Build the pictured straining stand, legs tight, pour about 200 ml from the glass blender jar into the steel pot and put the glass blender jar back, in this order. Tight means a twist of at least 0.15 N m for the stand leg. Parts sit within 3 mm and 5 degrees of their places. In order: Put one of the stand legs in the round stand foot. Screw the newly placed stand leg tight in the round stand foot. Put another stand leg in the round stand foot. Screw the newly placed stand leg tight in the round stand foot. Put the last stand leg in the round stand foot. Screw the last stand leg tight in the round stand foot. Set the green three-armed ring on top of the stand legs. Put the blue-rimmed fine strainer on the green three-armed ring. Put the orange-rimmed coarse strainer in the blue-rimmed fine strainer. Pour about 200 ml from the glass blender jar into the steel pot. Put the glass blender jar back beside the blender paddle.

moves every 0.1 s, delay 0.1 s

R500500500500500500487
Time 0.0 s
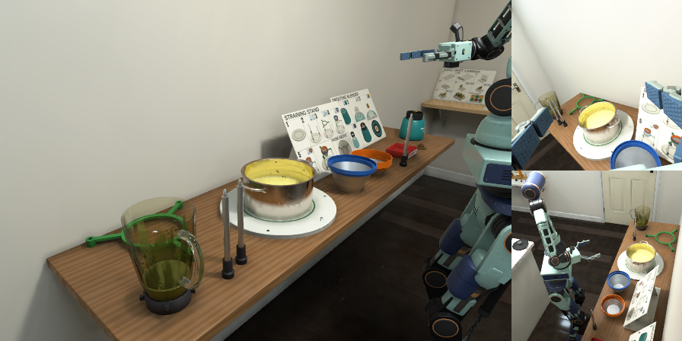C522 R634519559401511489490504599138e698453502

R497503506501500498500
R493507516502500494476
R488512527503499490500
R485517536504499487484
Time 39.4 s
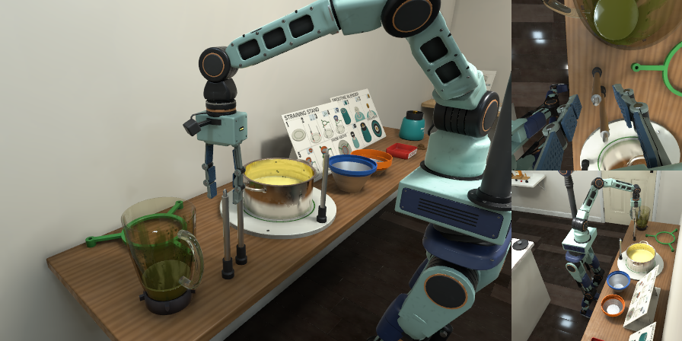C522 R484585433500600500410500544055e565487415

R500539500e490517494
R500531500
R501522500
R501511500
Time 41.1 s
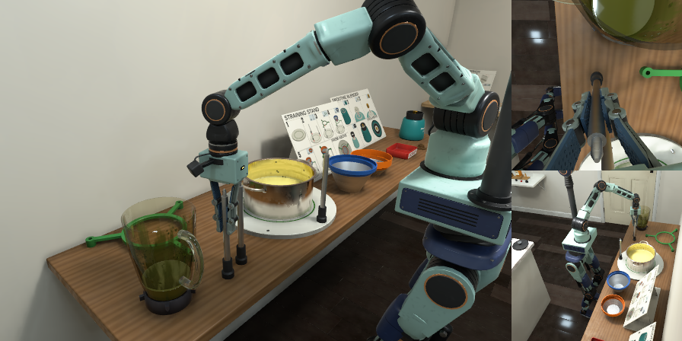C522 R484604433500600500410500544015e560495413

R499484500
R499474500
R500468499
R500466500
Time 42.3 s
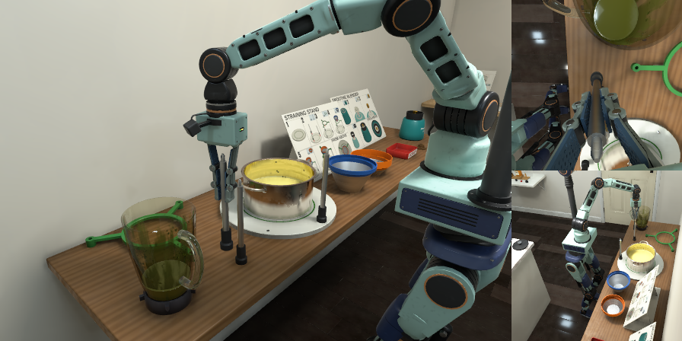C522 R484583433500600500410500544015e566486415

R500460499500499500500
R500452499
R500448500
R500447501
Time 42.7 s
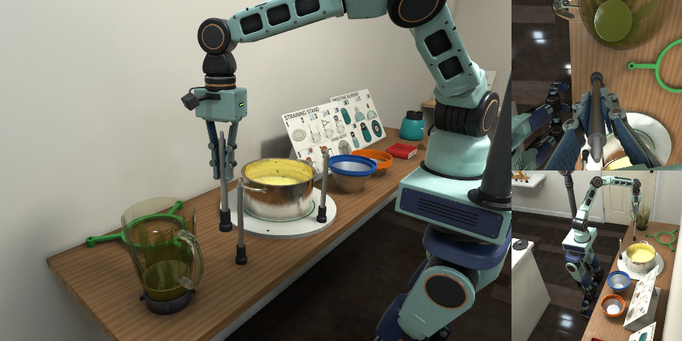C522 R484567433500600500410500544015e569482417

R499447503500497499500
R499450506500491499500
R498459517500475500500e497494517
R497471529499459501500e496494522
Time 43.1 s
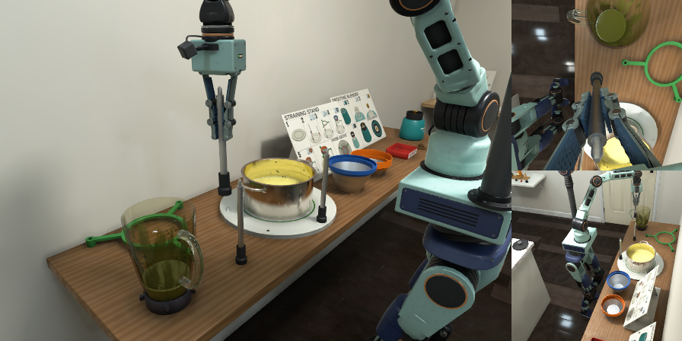C522 R484544434500600500408500538015e570478422

R496485535499451500500
R496496537500448500500
R496507537500447501500
R496513537500447501500
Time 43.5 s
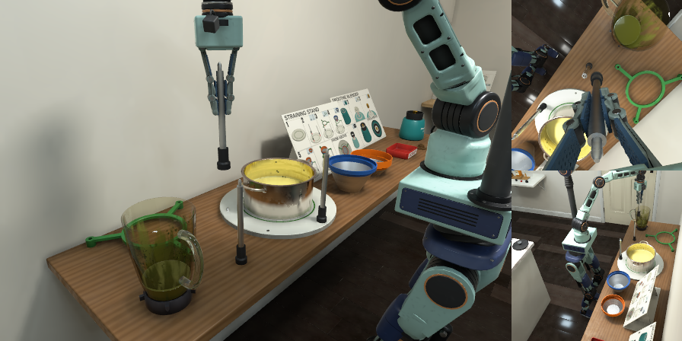C522 R483536448500600500405500470015e568475433

R496517537500447501500
R496520536500447501500e493502519
R497520536500447501500e493503518
R497521536501447501500
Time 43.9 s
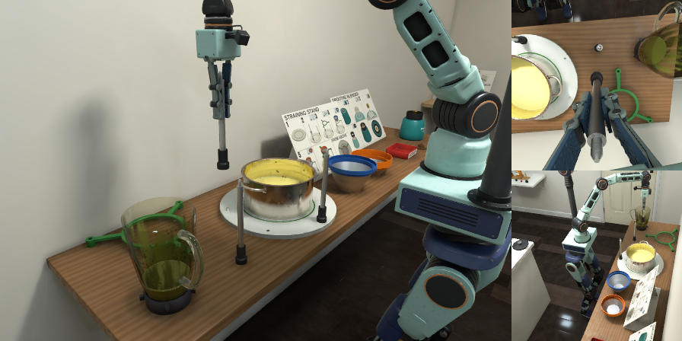C522 R481544465500600500456499410015e566475442

R496520537501447501500
R496520537500447501500
R496520537500447501500
R497520537500447501500
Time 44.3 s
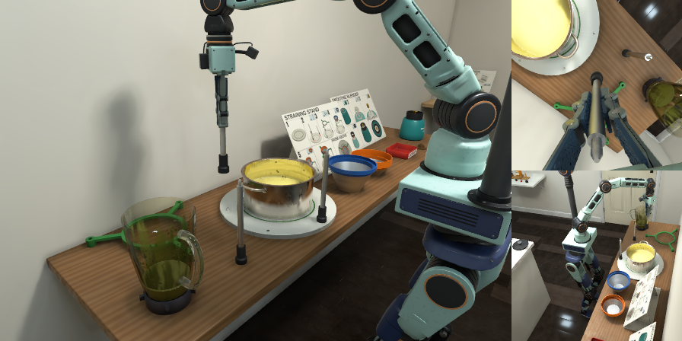C522 R480553480500600500534500406015e563477453

R497520536500447501500
R497521536501447501500e492511523
R496523537501447501500e491513523
R496524534500451501500
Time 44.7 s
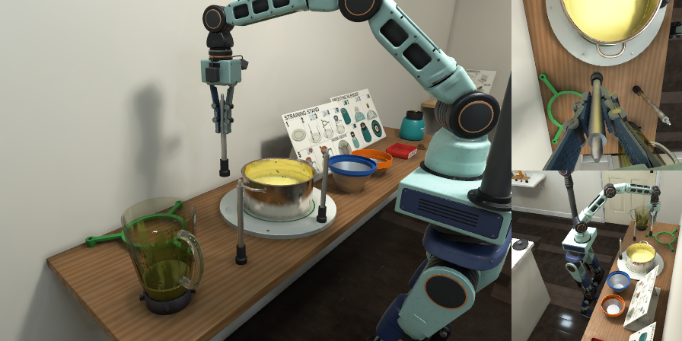C522 R479562497500600500592500460015e559482465

R498522528500460501500
R499518519500472501500
R499509508501486501500
R499503502
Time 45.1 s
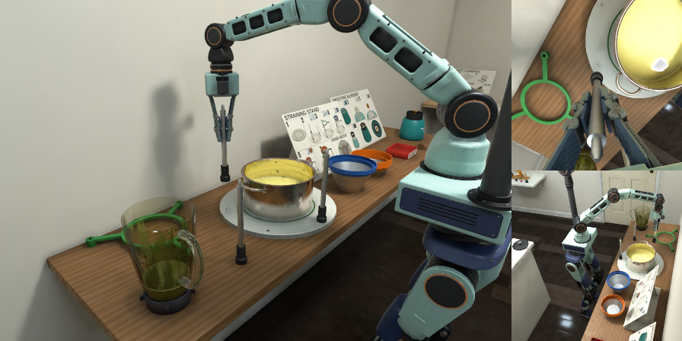C522 R478572509501600499598500520015e556487474

hold
R501499500500500500500
hold
R500501500
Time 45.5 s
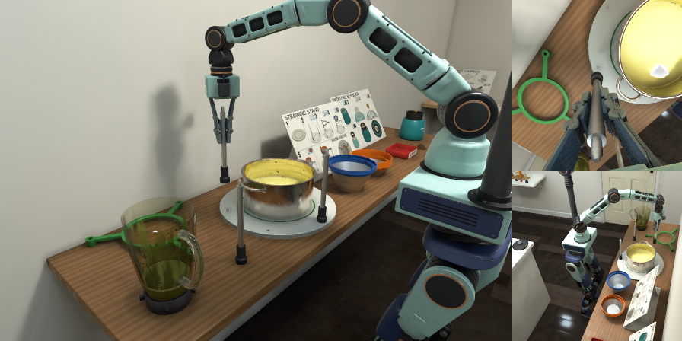C522 R478573509500600500597500523015e556487474

R501511502
R503523505
R504532506
R503536505
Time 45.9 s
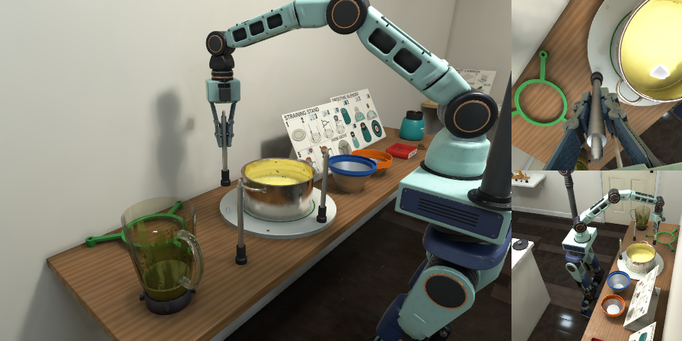C522 R479578510500600500597500523015e556488475

R502536502
R501532500
R500522499
R500514500e496506498
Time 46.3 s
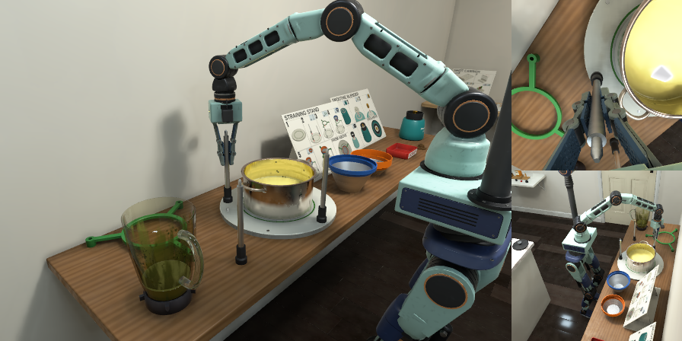C522 R479593512500600500597500523015e553493477

R500510500e496505498
R500509500e497504500
R500508500e498503500
R500507499
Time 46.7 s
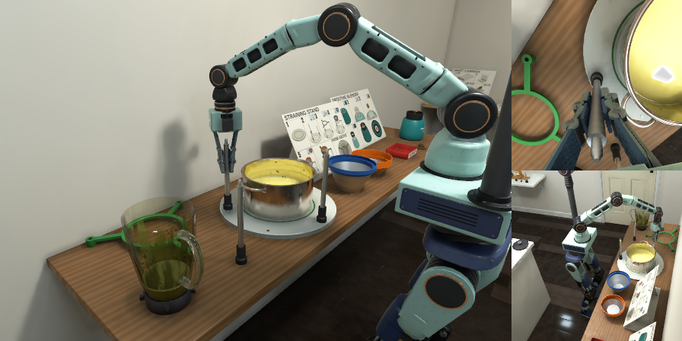C522 R479599512500600500597500524015e552495477

hold
hold
hold
R500503501500525500500
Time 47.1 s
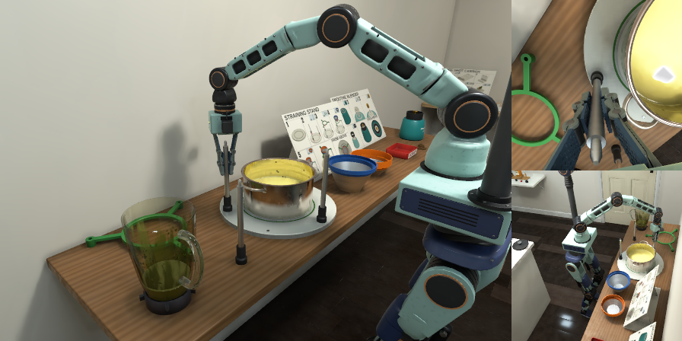C522 R479600511500600500597500523015e551496476

R500503501499550499500
R500503501499559499500
R501503501500559499500e493504485
R500503501500559499500
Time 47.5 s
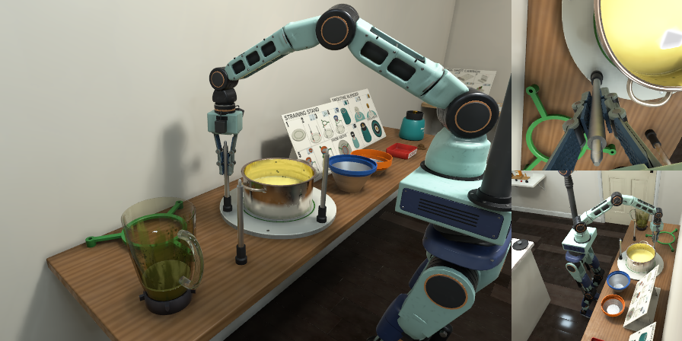C522 R479600511500600500594500466015e550496474

R500503501500559498500
R500503501500559498500
R500503501500560498500e493509486
R500503501500560499500
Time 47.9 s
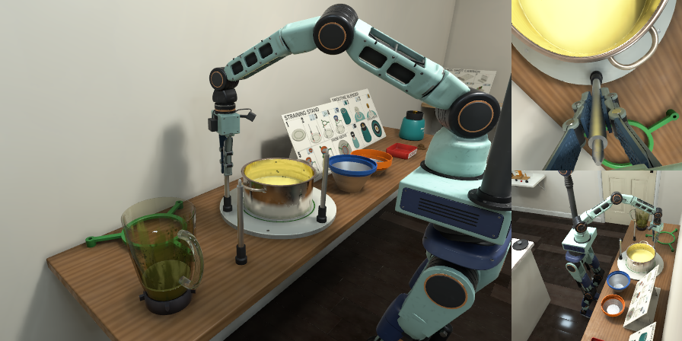C522 R479600511499600500533500405015e548498468

R500503501500560499500
R500503501499560498500
R500503501499559498500e493512489
R500504501500559499500
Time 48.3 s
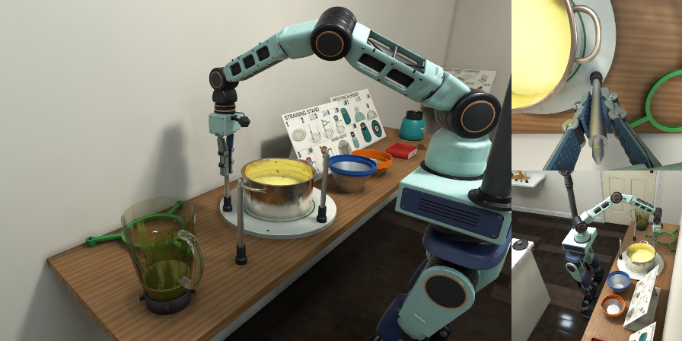C522 R479600511500600500446500416015e545501462

R500504501500560499500
R500504501500559499500
R501504501500559499500e495511488
R501504501500560499500e494513489
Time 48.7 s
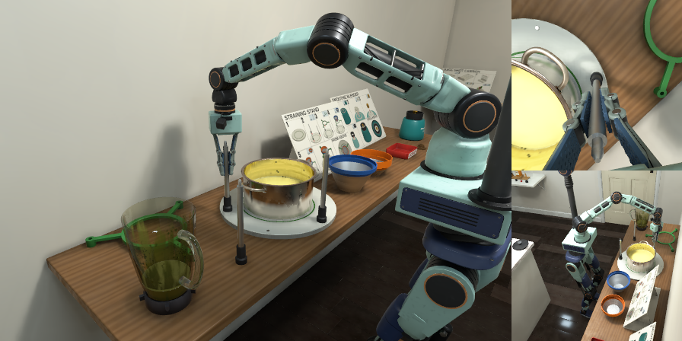C522 R479600511500600500401500489015e543504458

R501504501500560498500e495513491
R501504501500560498500e495512492
R501504501500560498500e495512492
R501504501500560498500e496512492
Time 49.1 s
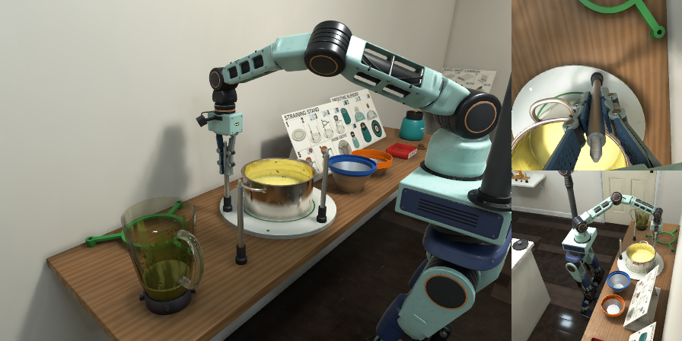C522 R479600511499600500429500571015e541508454

R501504501500560498500e496512493
R501504501500560498500e496512494
R501504501500556498516e497511495
R501504501500536499500e498508496
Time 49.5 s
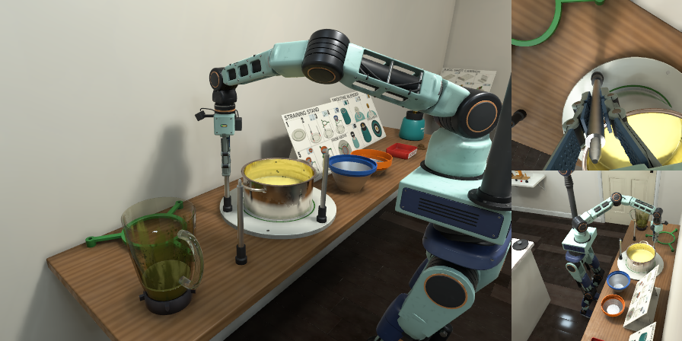C522 R479600511499600500511500599015e540512450

hold
hold
R500500500500496500500
R500500500500475500500
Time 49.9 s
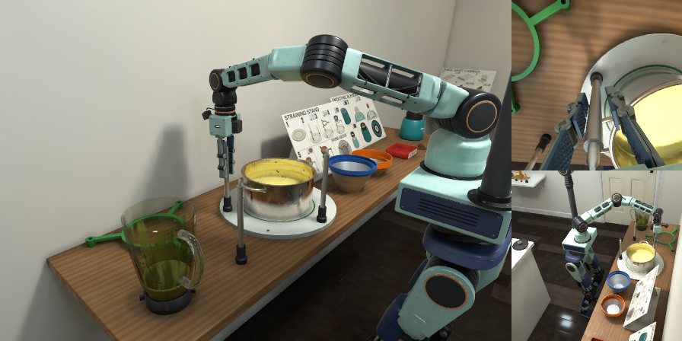C522 R479600512500600500541500591031e539514450

R500500500500453500500
R500499499500443500500
R500499500500441501500e502492506
R500500500500441501500
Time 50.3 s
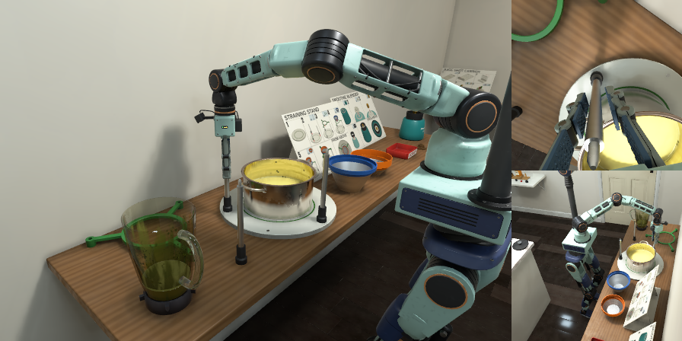C522 R479601512500600500484500599031e540511452

R500500500500442501500
R500499500500441500500
R500499500500441500500e503493508
R499500500500441501500
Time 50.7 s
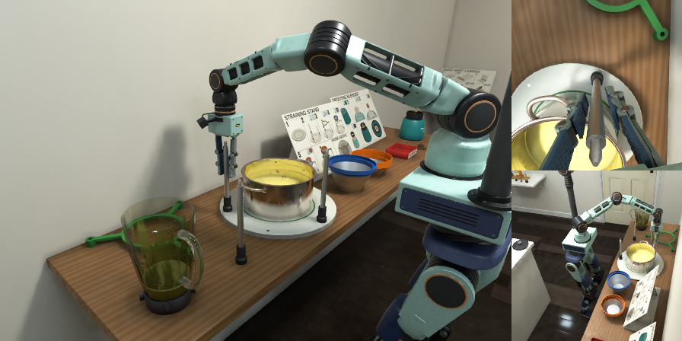C522 R479600511500600500413500549031e542507455

R500500500500441501500
R500499500500441501500
R500500500500442500500e503494509
R500500500500441500500
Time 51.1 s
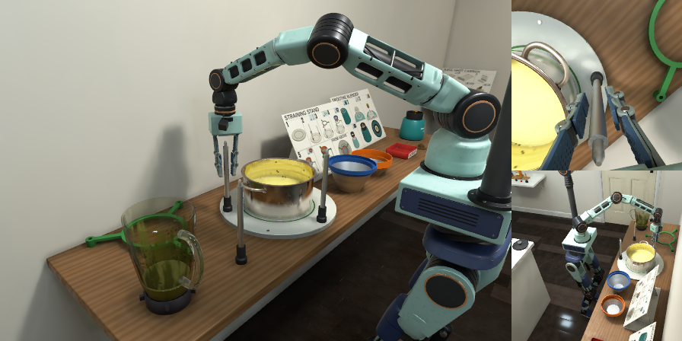C522 R479600511500600500408500462031e544503459

R500500500500441501500
R500499500500441501500
R500500500500442501500e504495510
R500500500500442500500
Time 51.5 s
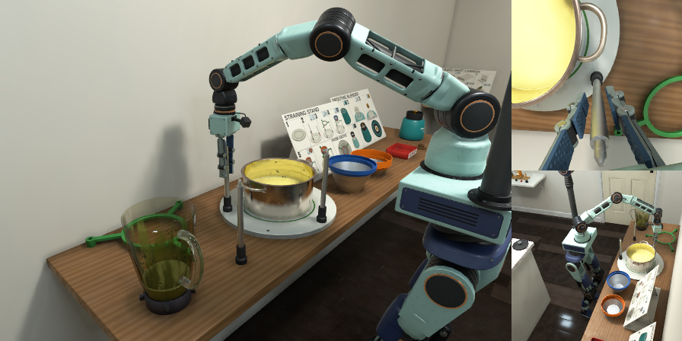C522 R479601511500600500473500404031e546500464

R500500500500441500500
R500499501500441501500
R500499500500441501500
R500499500500441501500e506495511
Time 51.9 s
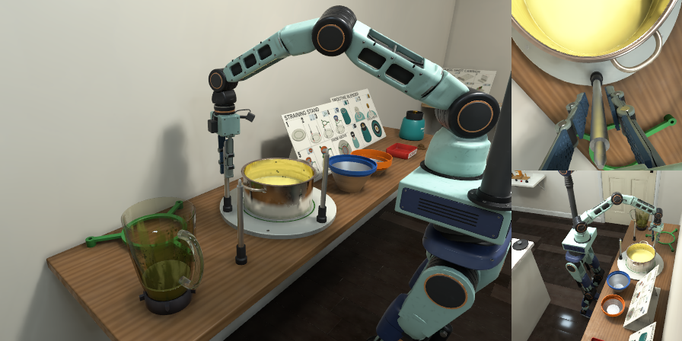C522 R479601512500600500557500418031e548498469

R500500500500445501469
R500501500500466501500
R500500500500488500500
hold
